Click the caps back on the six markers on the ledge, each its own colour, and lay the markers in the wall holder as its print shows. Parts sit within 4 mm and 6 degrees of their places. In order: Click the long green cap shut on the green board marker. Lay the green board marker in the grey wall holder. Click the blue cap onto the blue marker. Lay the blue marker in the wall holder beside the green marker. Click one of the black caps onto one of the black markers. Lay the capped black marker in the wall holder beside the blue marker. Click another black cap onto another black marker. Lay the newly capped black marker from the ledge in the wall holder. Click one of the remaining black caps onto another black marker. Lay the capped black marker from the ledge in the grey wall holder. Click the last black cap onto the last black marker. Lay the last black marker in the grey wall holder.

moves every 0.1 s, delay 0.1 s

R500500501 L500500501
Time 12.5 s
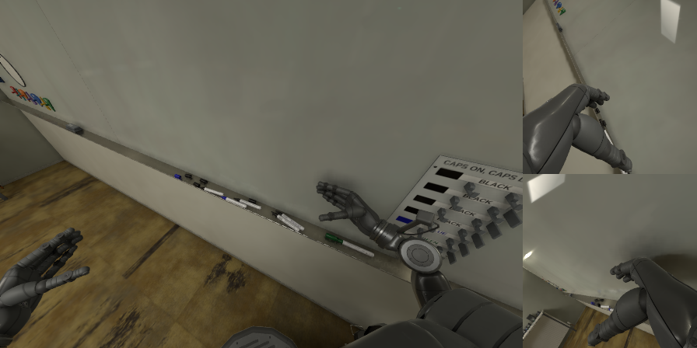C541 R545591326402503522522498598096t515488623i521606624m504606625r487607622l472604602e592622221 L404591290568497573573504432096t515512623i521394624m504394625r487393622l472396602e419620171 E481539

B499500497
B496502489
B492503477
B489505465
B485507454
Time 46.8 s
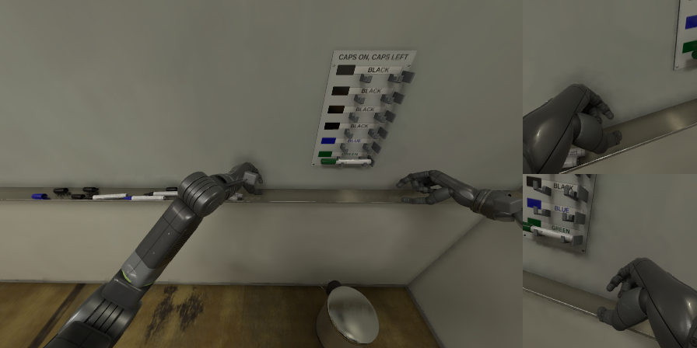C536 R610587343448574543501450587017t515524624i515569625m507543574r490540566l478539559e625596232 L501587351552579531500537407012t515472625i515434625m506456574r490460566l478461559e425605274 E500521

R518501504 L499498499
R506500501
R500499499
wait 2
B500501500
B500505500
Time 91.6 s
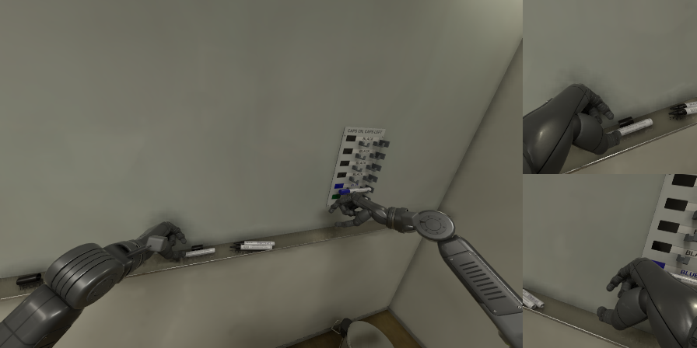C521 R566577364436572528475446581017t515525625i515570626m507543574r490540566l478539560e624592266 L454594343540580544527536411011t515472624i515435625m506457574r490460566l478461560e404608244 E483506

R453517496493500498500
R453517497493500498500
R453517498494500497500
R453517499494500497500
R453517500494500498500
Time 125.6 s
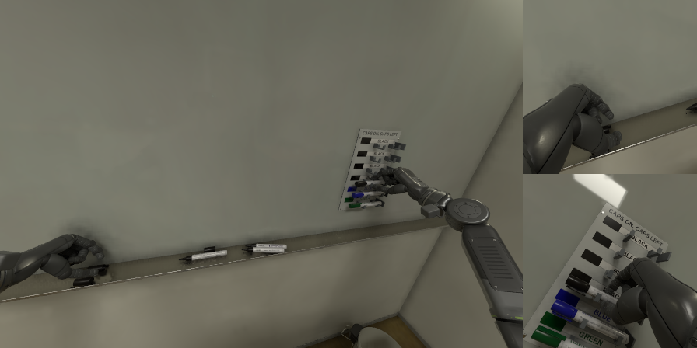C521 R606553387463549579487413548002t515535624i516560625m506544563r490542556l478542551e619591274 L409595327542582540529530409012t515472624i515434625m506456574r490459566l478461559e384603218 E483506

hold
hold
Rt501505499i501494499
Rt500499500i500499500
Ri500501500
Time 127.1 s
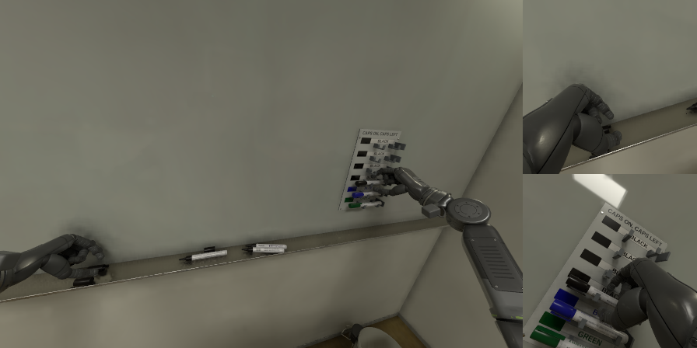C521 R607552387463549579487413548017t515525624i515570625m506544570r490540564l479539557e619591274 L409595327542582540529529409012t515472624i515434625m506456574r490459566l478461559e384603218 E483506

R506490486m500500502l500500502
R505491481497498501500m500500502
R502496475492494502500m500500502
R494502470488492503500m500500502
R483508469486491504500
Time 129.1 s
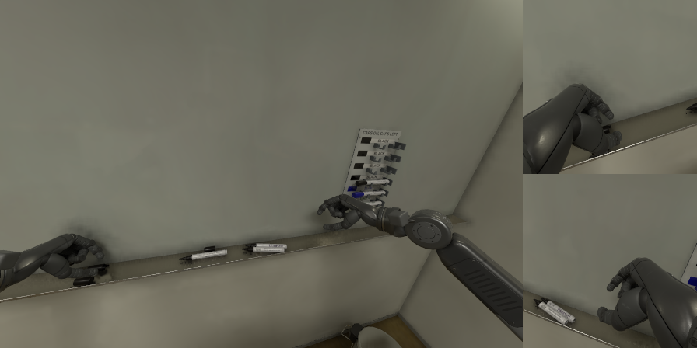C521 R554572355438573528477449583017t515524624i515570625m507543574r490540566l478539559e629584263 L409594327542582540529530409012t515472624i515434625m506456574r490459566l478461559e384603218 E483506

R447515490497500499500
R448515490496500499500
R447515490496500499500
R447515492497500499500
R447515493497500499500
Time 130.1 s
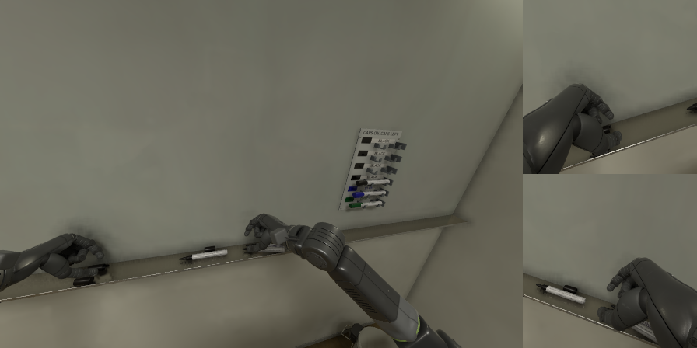C521 R497590347441579518475461588017t515524624i515570625m507543574r490540566l478539559e595604287 L409594327542582540529529409012t515472624i515434625m506456574r490459566l478461559e384603218 E483506

R459511501496500499500
R473507502
R488502501
hold
hold
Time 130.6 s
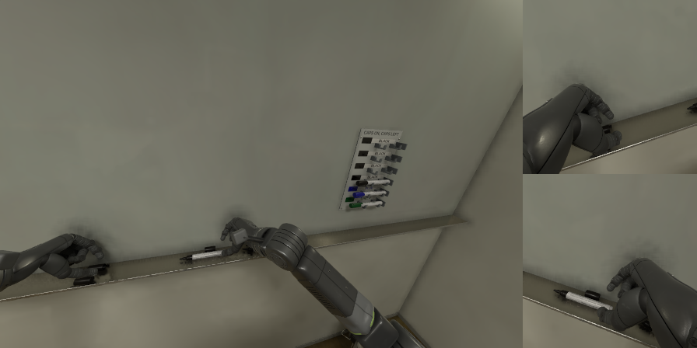C521 R482594348442580514474465590017t515524624i515570625m507543574r490540566l478539559e579607292 L409594326542582540529529409012t515472624i515434625m506456574r490459566l478461559e384603218 E483506

R502499499
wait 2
R502499500
R503500500
hold
R501499500
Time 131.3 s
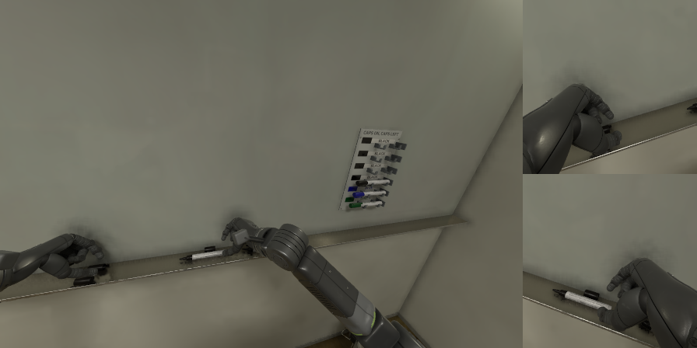C521 R483594348442580514474465590017t515524624i515570625m507543574r490540566l478539559e579607292 L409594326542582540529530409012t515472624i515434625m506456574r490459566l478461559e384603218 E483506

hold
hold
R482502498498500500500t500501500i500499500
R464506496495500499500t500504500i500496500
R453511495494500499500
R458513496495500499500t500504500i500496500
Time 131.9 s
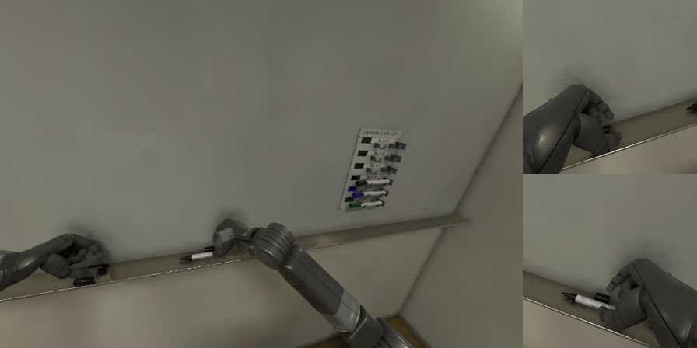C521 R474596347442581511474469592014t515527624i515568625m507543574r490540566l478539559e572607294 L409594326542582540529530409012t515472624i515434625m506456574r490459566l478461559e384603218 E483506

R473514497
R490511499t501507498i501493498m500500498r500500498l501500499
R501509499500500500500t501500500i500499500m500500501r501500500l501500501
R502506499499500500500t500503499i500496499m500501500r500500499l501500500
R501504499495500498500t500506499i501494499m500500497r500500497l500500498
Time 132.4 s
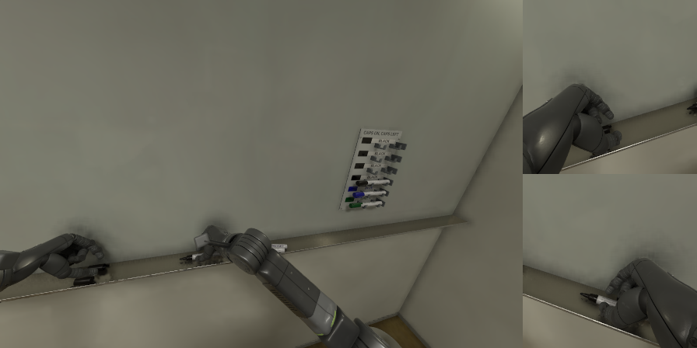C521 R464603346443582508473473592006t516532623i515563625m507543573r490540565l479539559e563609294 L409594326542582540529530409012t515472624i515434625m506456574r490459566l478461559e384603218 E483506

R501502498490500497500t500498500i500501500m499500501r500500501l500500501
R501500497487500496500t500501500i500499500m499500500r500500501l500500501e494487509
R502501497486500496500t500494502i499506502m500500502
R502501498487500496500t499497501i499504501m500500501r500500501
R501501498488500497500i499503501
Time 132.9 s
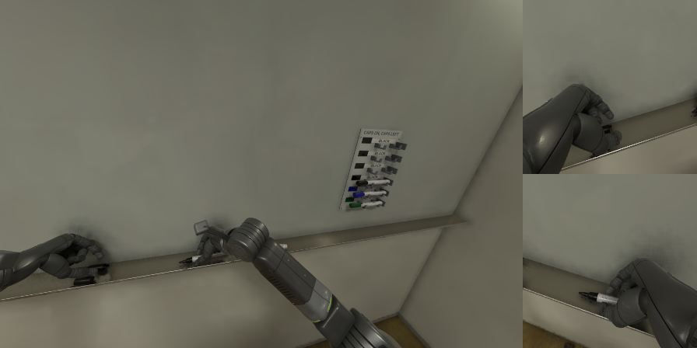C521 R465604345448585492473492596007t516531624i515563625m506543573r490540566l479539559e561605296 L409594326542581540529529409012t515472624i515434625m506456574r490459566l478461559e384603218 E483506

R501501498492500498500t499498500
hold
hold
hold
Rt500504501i501493500
hold
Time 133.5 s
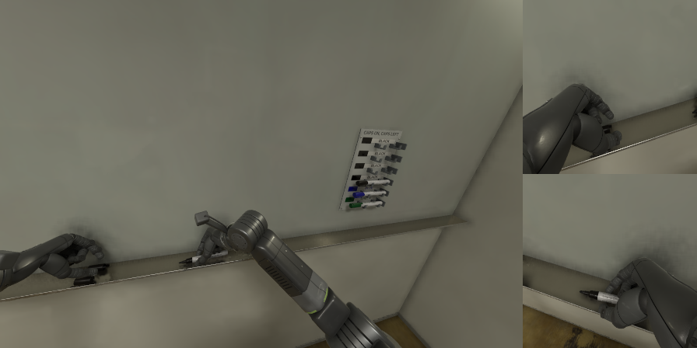C521 R465604344450585484473501596009t515530624i515565626m506543574r490540566l479539560e558603298 L409594326542582540529530409012t515472624i515434625m506456574r490459566l478461559e384603218 E483506

Rt500505500i501493499
Rt500506499i501493499
Ri501495498r500500499
Rt500509497i501491497m500500498r500501498l500500498
Rt501514495i502488495m500500497r500500497
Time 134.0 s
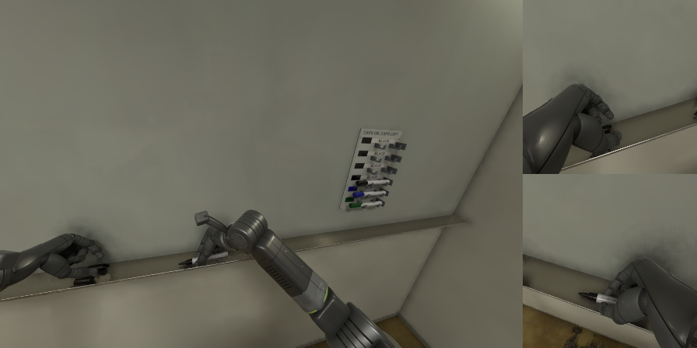C521 R465605344450585484473502596003t515532625i516558626m506543574r490540566l479539559e558603298 L409594326542581540529530409012t515472624i515434625m506456574r490459566l478461559e384603218 E483506

Ri501488496m500500497r500500497l501500497
R501498499t500513496m500500497r500500497
R501495499m500500497r500500497l501501498
R501491498t500511497i501490497m500500497r500500497l500500498
R501485498t501507498i501494498m500500497r500500497l500500498
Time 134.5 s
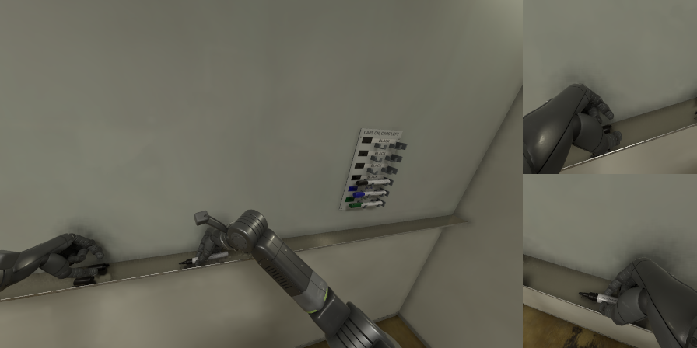C521 R465604344450585484473502596002t515534624i516558625m506544570r490540561l479540556e558603298 L409594326542581540529529409012t515472624i515434625m506456574r490459566l478461559e384603218 E483506

R502483497504500501500t501506499m500500497l500500498
R503484497511500503500i501494498r499501499l500501499
R504487497516500505500
R504488496519501506500r500502500
R503490496515501505500
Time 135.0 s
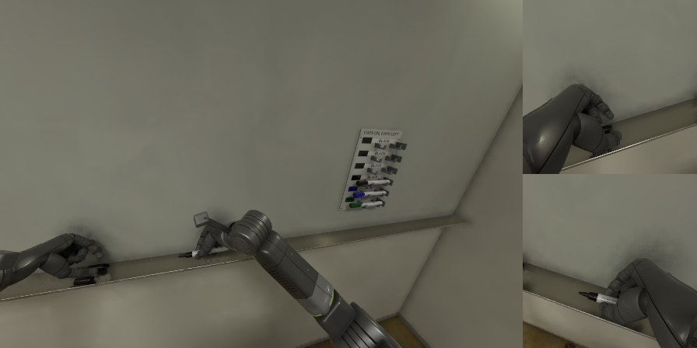C521 R466597344446584498473485595003t515533625i516558625m506544566r490541559l479541554e560603298 L409594326542581540529530409012t515472624i515434625m506456574r490459566l478461559e384603218 E483506

R501494497508500502500
hold
hold
hold
R514496500501500501500 L514495500t500503500i500497500
R527492502 L528491502501501500500t500508500i500491500
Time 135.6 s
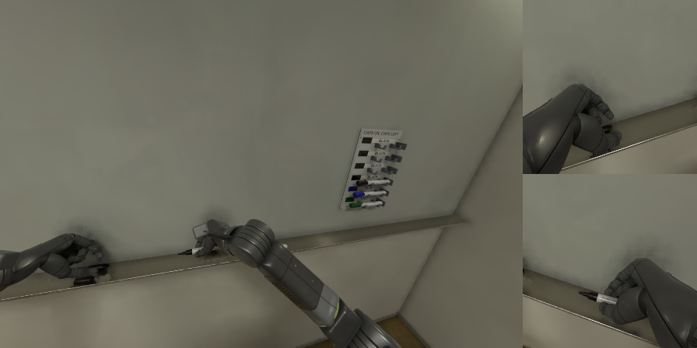C521 R466595343444583507474475593003t515533625i516558625m506544566r490542559l479541554e563605296 L409594326542582540529529409012t515472624i515434625m506456574r490459566l478461559e384603218 E483506

R540491505502500501500 L541490505502501501500t500514500i500486500
R544493508e537496496 L545492508t500515500i500485500
R546496510502500500500e540495494 L547495511502501501500t500511500
R546497511 L548497512i500495500
R545499512502500501500 L547499512501501500500
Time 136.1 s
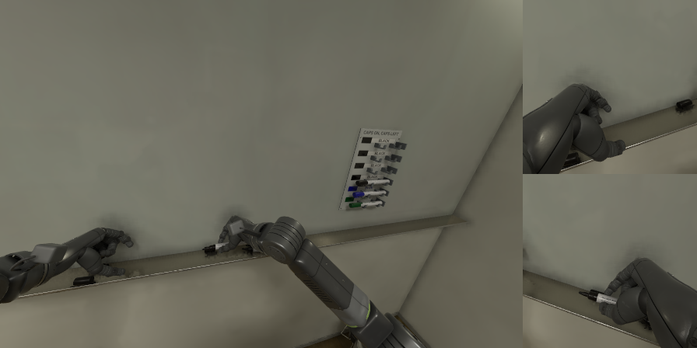C521 R483592346443582509474472592003t515533625i516558625m506544566r490542559l479541554e578605294 L427591330542581541528532409037t515489625i515418625m506456575r490459566l478461559e390605227 E483506

R544500513 L547499513501501500500
R536504513502500501500 L546502515502501500500
R527505512 L544504516
R514504507 L537507514502501501500
R505500502 L528506512
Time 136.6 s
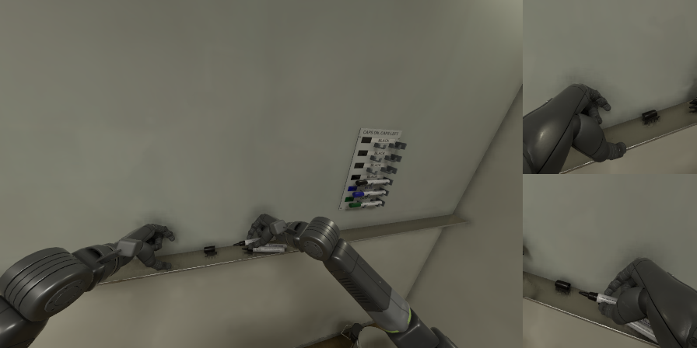C521 R502594353442581512475469592003t515533625i516558625m506544566r490542559l479541554e593604288 L450592337543580542526534410039t515491624i515416625m506456575r490459566l478461559e402609241 E483506

L515504507
R499499498
hold
hold
hold
hold
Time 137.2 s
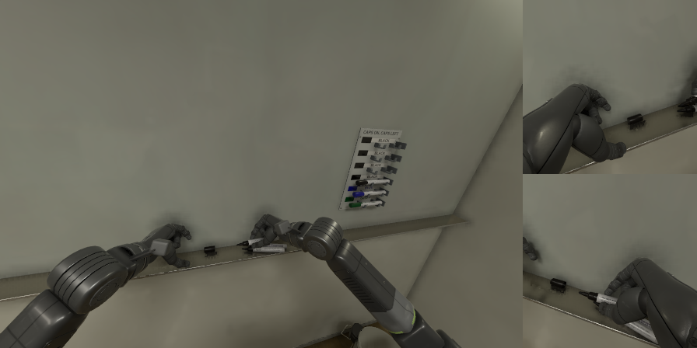C521 R504594353442581512475469592003t515533625i516558625m506544566r490542559l479541554e595604287 L458594341542580543525535410039t515491624i515416625m506456575r490459566l478461559e407610244 E483506

hold
R498499499 L498499498
hold
L498499499
R500498499
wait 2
L514503504497499499500
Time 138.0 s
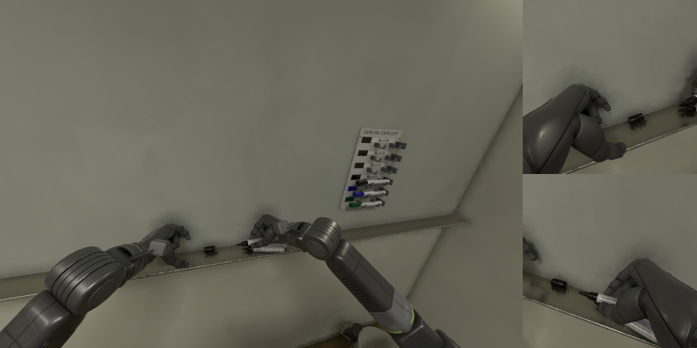C521 R503594353442581512475469592003t515533625i516558625m506544566r490542559l479541554e594604287 L457594341542580543525535410039t515491624i515416625m506456575r490459566l478461559e407611244 E483506

L528507509494498497500
Rt500507498i501495499m500500501 L536512512492497497500
L532514511493497498500
L520513506495498499500
L507511501498499499500e505502501
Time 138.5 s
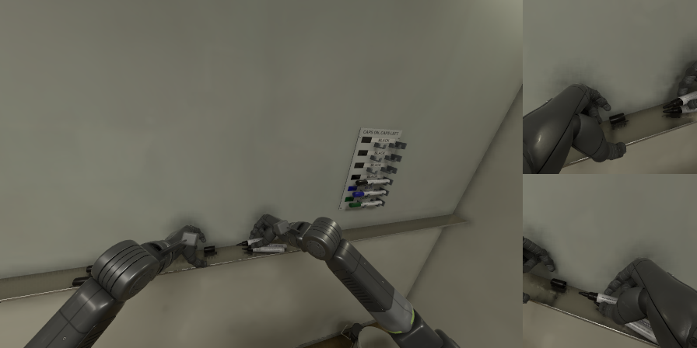C521 R503594353442581512475469592003t515533625i516559626m506544567r490542559l479541554e594604287 L469599345543582537529526408039t515491624i515417625m506456575r490459566l478461559e416611251 E483506

L499509499i500498500
L499507498
L501503495
L502500491499500500500
L502499489498500499500
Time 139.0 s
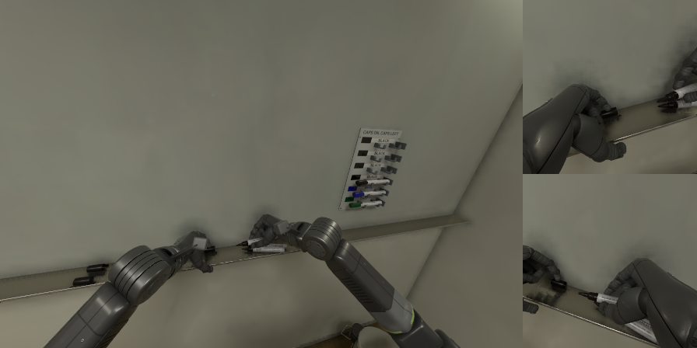C521 R503594353442581512475469592003t515534625i516559626m506544567r490542559l479541554e594604287 L471603345544583536530524408040t515491624i515415625m506456575r490459566l478461559e418612251 E483506

L502499489498500499500
L502499489498500499500i499501500
L502498489498500499500i499502500
L502493493
L500488499i500503500
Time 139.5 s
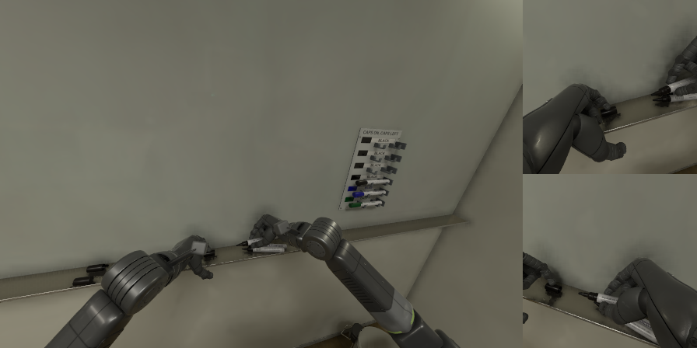C521 R503594353442581512475469592003t515534625i516559626m506544567r490542559l479541554e594604287 L473603340545583533531521407041t515491624i515413625m506456575r490459566l478461559e417613249 E483506

L497488510
L494495519
L495503516502500501500
L497508507504500502500
L499511500
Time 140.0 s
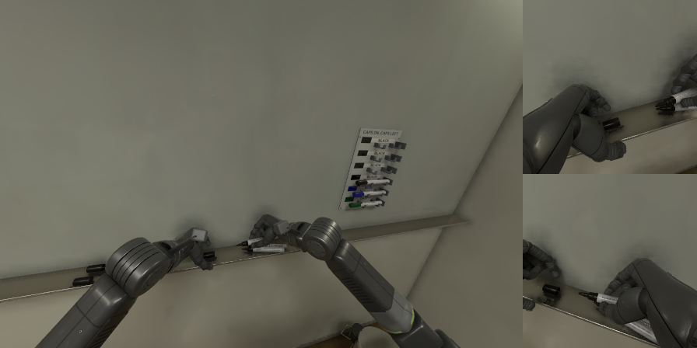C521 R503594353442581512475469592003t515534625i516559626m506544567r490542559l479541554e594604287 L471600345544583533531521407040t515491624i515416625m506456575r490459566l478461559e418611252 E483506

L499509499i500499500
L500505497499500499500i500498500
L501501494497500499500
L501497492496500498500i500499500
L502496492496500498500
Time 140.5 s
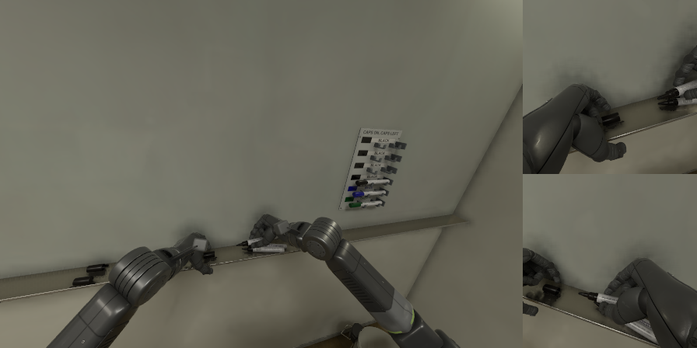C521 R503594353442581512475469592003t515534625i516559626m506544567r490542559l479541554e594604287 L471605344544583534531522407040t515491624i515415625m506456575r490459566l478461559e418613250 E483506

L501497492496500499500
L501497492496500499500
L497493494
L492489494499500499500e492493501
L485485490498500499500
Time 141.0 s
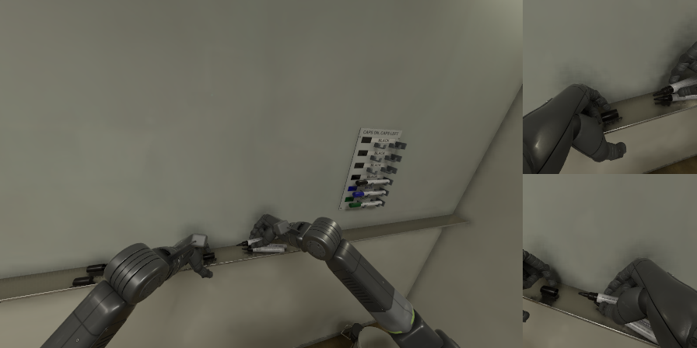C521 R503594353442581512475469592003t515534625i516559626m506544567r490542559l479541554e594604287 L472603341546584529531515406040t515491624i515415625m506456575r490459566l478461559e418612251 E483506

Rt502506498 L481485485495500498500
L486489488
hold
hold
hold
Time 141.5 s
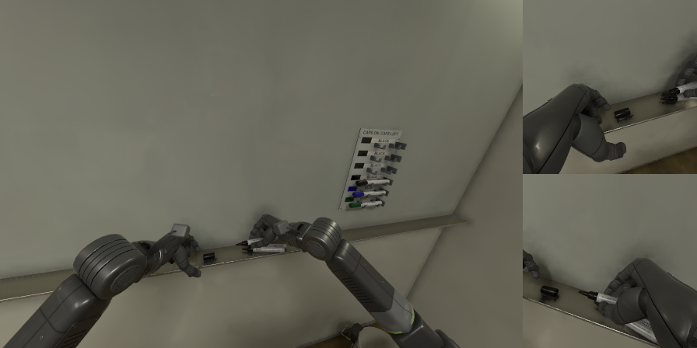C521 R503594354442581512475469592003t516534624i516559626m506544567r490542559l479541554e594604287 L466598336547584525531510406040t515491624i515415625m506456575r490459566l478461559e413609251 E483506

hold
L501499503499500500500t500498500i500503500
Rt500505499i501493498 L503499508t500492500i500509500
L505498512498499500500t500489500i500512500
L506499513t500490500i500512500
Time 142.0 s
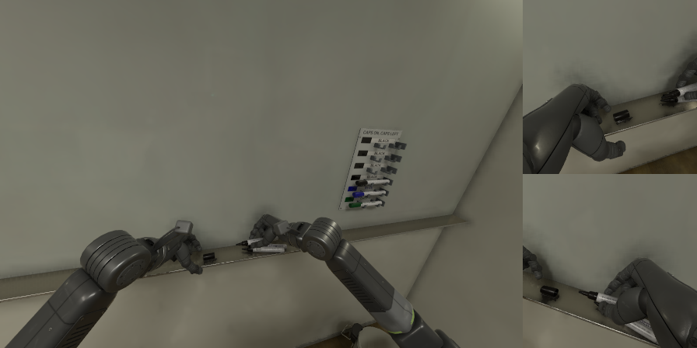C521 R503594353442581512475469592003t516534624i516559626m506544567r490542559l479541554e594604287 L467598338547585524531509405036t515488625i515419625m506456575r490459566l478461559e414608252 E483506

L506500514498499499500t500491500i500512500
L506501513t500491500i500505500
L505502511499499499500t500497500i500505500e504493507
L504504507499499500500t500496500e499492505
L501508504497499499500t500498499i500504499m500500499r500500499e495493502
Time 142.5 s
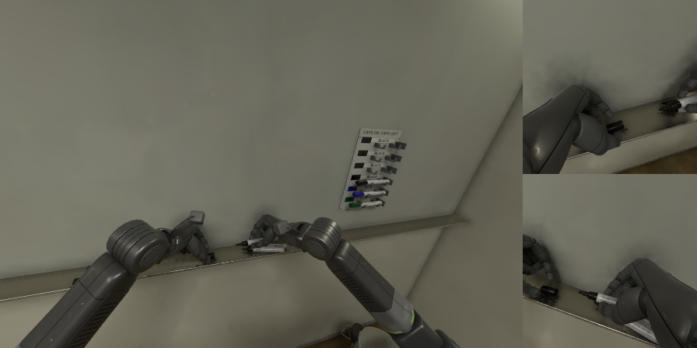C521 R503594353442581512475469592003t516533625i516559626m506544567r490542559l479541554e594604287 L470599345548585522533506406015t515474625i515433626m506456574r490459566l478461559e418605256 E483506

L499512501497500499500t501492498i501508498m500500497r500500497l501500498e496498500
L499512500497500499500t500499500i499500500m500501500r500501500l501500500
L500509498i500498501m500500501
L500505498r500500501
hold
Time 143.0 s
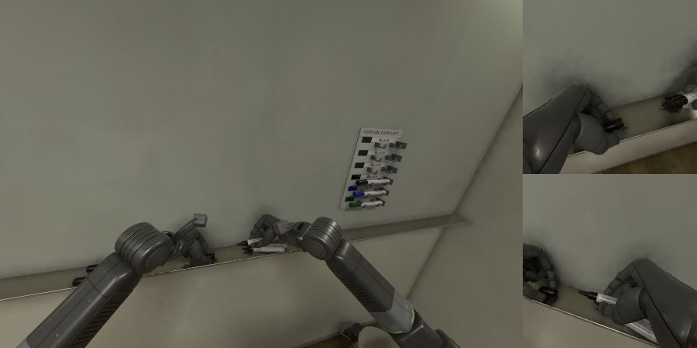C521 R503594353442581512475469592003t516533625i516559626m506544567r490542559l479541554e594604287 L470604346549585518533501406010t515471624i515436625m506457574r490460566l479461559e417604256 E483506

hold
hold
Rt499506498 Lt499496500i500505500
hold
Lt499495500i500506500
Lt499499500i500502500
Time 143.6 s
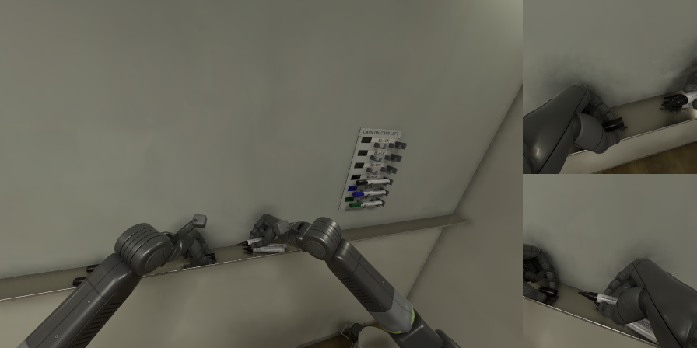C521 R503594353442581512475469592003t515533624i516559626m506544567r490542559l479541554e594604287 L470604346549585518533501406007t516469624i516438626m506456574r490460566l479461559e417604256 E483506

Lt499495498i501506498m500500499
Lt500491497i502510496m500500497r500500497l500500497
Lt500488496i502512496
Lm500500497r500500497
L499499499t500489497i501510497m500500497r500500497l501499498
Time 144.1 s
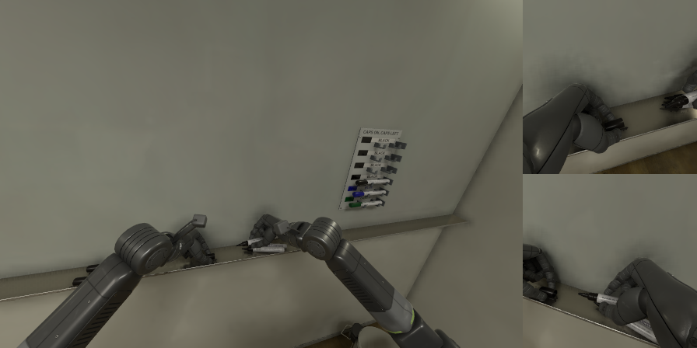C521 R503594353442581512475469592003t515533624i516559626m506544567r490542559l479541554e594604287 L470604346549585518533501406005t516469624i516440625m506456572r490460564l479460557e417604256 E483506

L500496498m500500497l501499498
L500491498m500500497r500500497l501499498
L500485498t500493498i501507498m500500497r500500497l500500498
L500482497504501501500t500496499i501504499m500500497l500500498
L500484496510503503500r500499499
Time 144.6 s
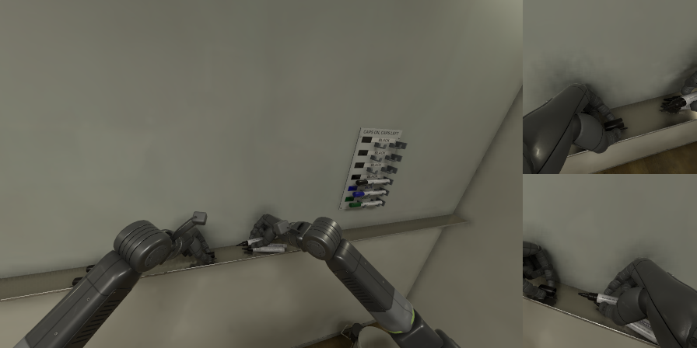C521 R503594353442581512475469592003t515533624i516559626m506544567r490542559l479541554e594604287 L470602346549585518533501406005t516468624i516440625m506456568r490460560l479459554e417603257 E483506

L499487495515504505500
L499488495517504505500r499498500l500500501
L500490495514504504500
L500494497
Rt501506499 Lm500500501
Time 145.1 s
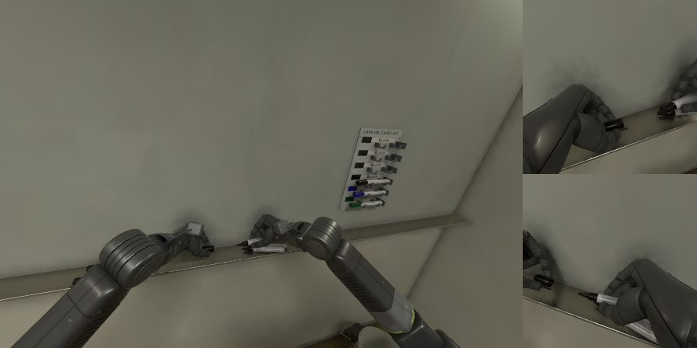C521 R503594353442581512475469592003t515533624i516559626m506544567r490542559l479541554e594604287 L470595345544583534527524407006t515469624i516440626m507456566r490458559l478459554e414606253 E483506

hold
hold
R488497494497500499500 L492498496498500499500
R475495489494500498500 L484497493495500498500
R462496487493500497500 L475498491494500498500
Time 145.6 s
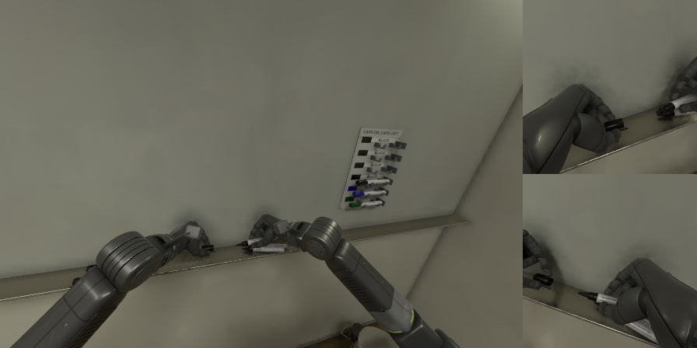C521 R502594353442581510475470592003t515533625i516559626m506544567r490542559l479541554e593604288 L469595344544583534526525407006t515469624i516440626m507456566r490458559l478459554e413606253 E483506

R456499487492500497500 L471500492494500498500
R453502487492500498500 L470502492494500498500
R454503488492500498500 L471503493493500498500e483493491
R454506490492500498500 L471505494493500499500t501495499i500504499
R456508492492500497500 L472506495494500499500
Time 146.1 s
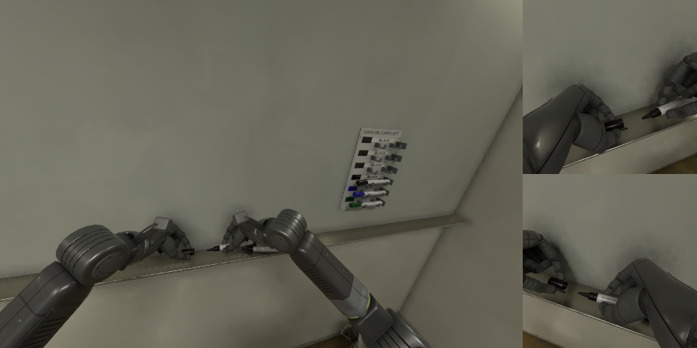C521 R481595347446584499474484595003t515533625i516559626m506544567r490542559l479541554e574602296 L456596340547584525527513405006t515469624i516440626m507456566r490458559l478459554e405604249 E483506

R463511494492500498500 L477508497494500498500
R473512497493500498500 L484510499494500498500
R486513500496500499500 L492511500496500499500
R495512500e498502499 L498511499
R501511500 L500510499
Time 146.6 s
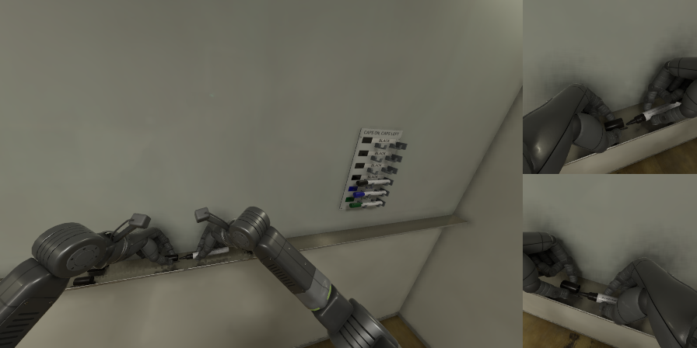C521 R465601344449585488473497596003t515533625i516559626m506544567r490542559l479541554e559601298 L446601339550585517527503404006t516469624i516439626m507456566r490458559l478459554e402602246 E483506

R502507499 L501507499
R501503499
hold
hold
hold
hold
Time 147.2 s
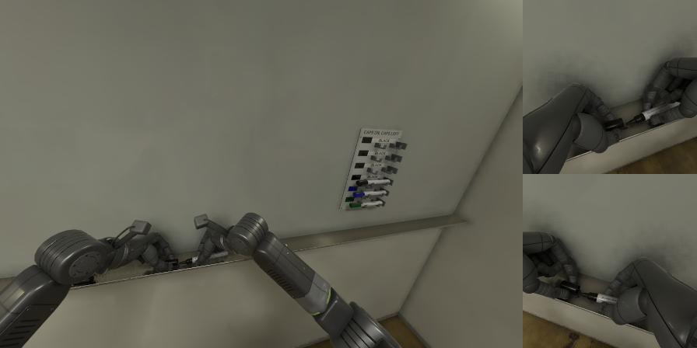C521 R465604344449585488473497596003t515533625i516559626m506544567r490542559l479541554e560603298 L446604339550585517527503404006t516469624i516439626m507456566r490458559l478459554e401604244 E483506

R501499499 L501499500
L502499500
R502499499
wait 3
R500498499500505500500 L501498498
R499498498500509500500 L502498498
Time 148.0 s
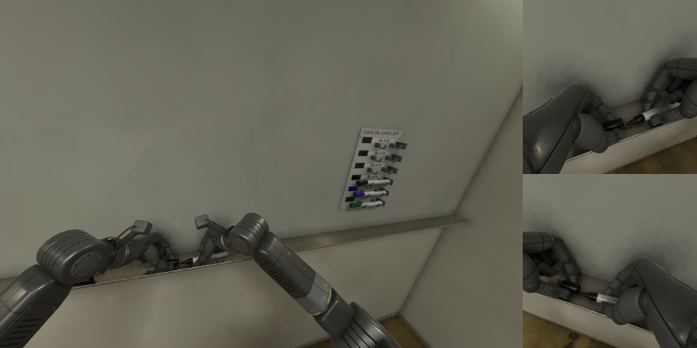C521 R465604344449585488473497596003t516533625i516559626m506544567r490542559l479541554e560603298 L446604339550585517527503404006t516469624i516439626m507456566r490458559l478459554e402604245 E483506

R497498497500507500500 L504499499
R496499497500503500500 L506499500
R494498498 L507499501
R494498498 L507498501
R494498497 L507499501
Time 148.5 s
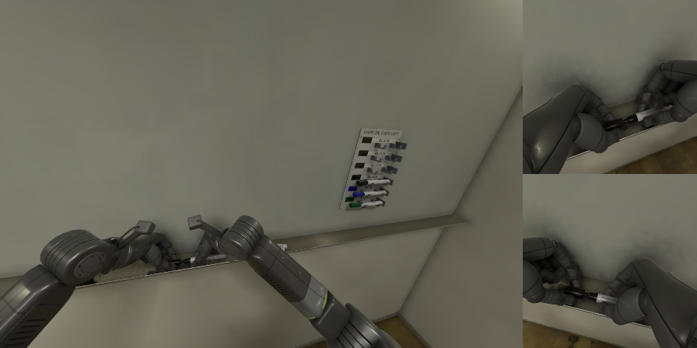C521 R463604344448585493482497598003t515533625i516559626m506544567r490542559l479541554e558603297 L448604339550585517527503404006t516469624i516439626m507456566r490458559l478459554e403604245 E483506

R495499497 L507499501
R497499498 L505499501
R499499499 L503498500
hold
hold
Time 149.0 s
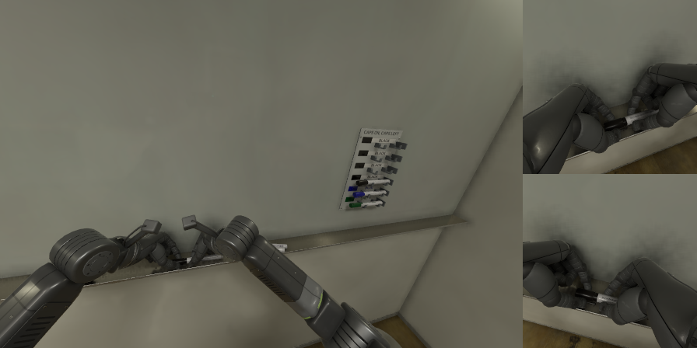C521 R461604343448585493482497598003t515533625i516559626m506544567r490542559l479541554e556603297 L451604340549585517527503404006t516469624i515439626m507456566r490458559l478459554e404604247 E483506

Rt502507498i501492497m500500499 Lt502494498i501506498
Rt501504499i500496499 Lt501497499i500503499
R500498499t501500500i500501500m500500501 L501498499t500501500i500499500
R500497498501500500500t500499500m500500501 L501497499501500500500
R500497498503500501500t500498500i500502500 L501496498503500501500t500502500i500498500
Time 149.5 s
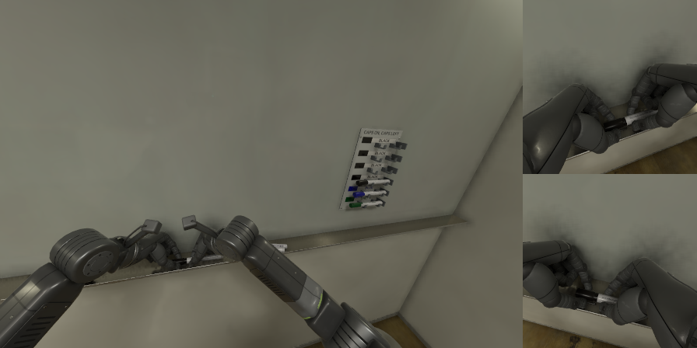C521 R461604343448585493482497598004t515533625i516559626m506544567r490542559l479541554e556603297 L451604340550585517527503404006t515469624i515439626m507456567r490458559l478459554e404604247 E483506

R502496495506497502500t500498500i500502500 L501496495506500502500t500502500i500498500
R504494493508493502500t500497500i500503500 L501493492508500503500t500503500i499497500
R506491490509492500500t500493500i499508500m500500502r500500502l500500502 L501491489508500504500t500508500i499491500m500500502r500500502l500500502
R507491489509496497500t500488500i499513500m500499503r500499505l500498503 L501491488506499506500t500515500i500486500m500501505r500502503l501502503
R513493491507500495500t500484500i499516500m500499504 L499494487503499507500t500517500i500483500r500502504
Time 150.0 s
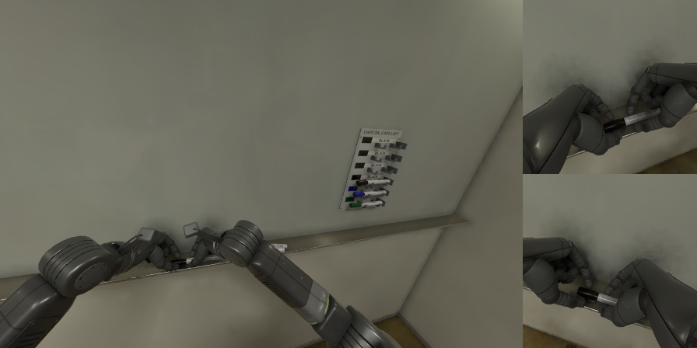C521 R462602341447585497475487596010t515529625i516564626m506544568r490542559l479541554e559604297 L451602338546585525527514405013t515473624i515434626m507456567r490458559l478459554e402606243 E483506

R524497496505501493500t500484499i500516499m500499503r500498503l501499503 L497497487500499508500t500513500i500486500m500500505r500502503l501501503
R537500501504501492500m500501503r499500502 L494500487499498509500r500500502
R547501503503502491500r500500502e536493499 L492500486499498510500r500500502l500500502
R547500502503502491500t500498500m500501502l500500502 L492500485498498510500r500500502
R540499501503502491500 L493499487498498509500r500500502l500500501
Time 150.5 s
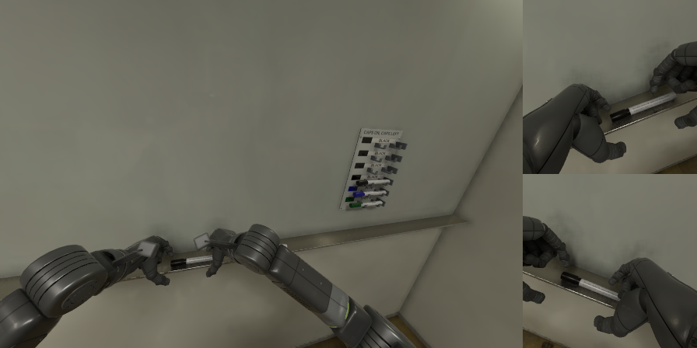C521 R476601340457590506474481595039t515510624i515584625m506543573r490541565l479539558e570603297 L448601332533590528527519406039t515490624i515416626m507456574r490460564l479461558e399605241 E483506

R527502501502501493500 L495502491498499507500
R513505501 L498505496
R504508500 L499507499
R500508499 L500508499500500500500
R499506499 L500506499
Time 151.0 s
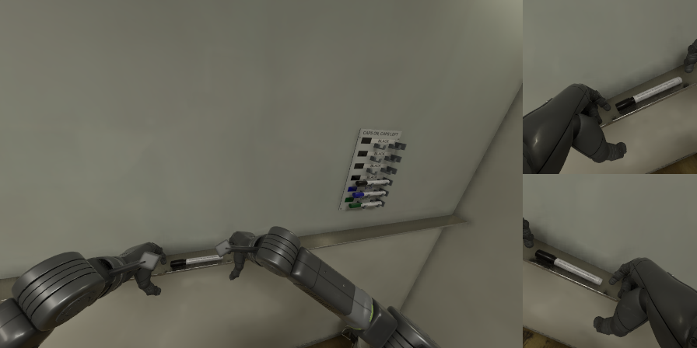C521 R488604341466594510474481595040t515509624i515584625m506544574r491541566l479539560e579602296 L445603328523594526526520406040t515491624i515416626m507456574r490460566l478461559e397604240 E483506

hold
R500500499
hold
hold
R497499497501500500500 L504499500m500500501
R494499495 L508498500
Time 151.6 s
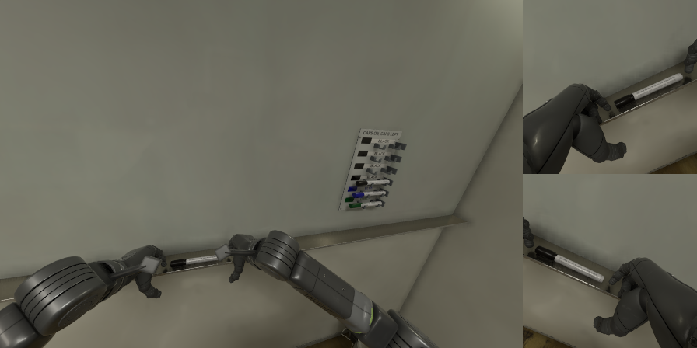C521 R488605341466594510474481595040t515509624i515584625m506544574r491541566l479539560e579603295 L445605328523594526526520406040t515491624i515416626m507456574r490460566l478461559e397605239 E483506

R492499494 L510498501
R493498497 L509499502
R494498503 L504499506
R495499508 L500499509
R494499511 L499499512501500500500
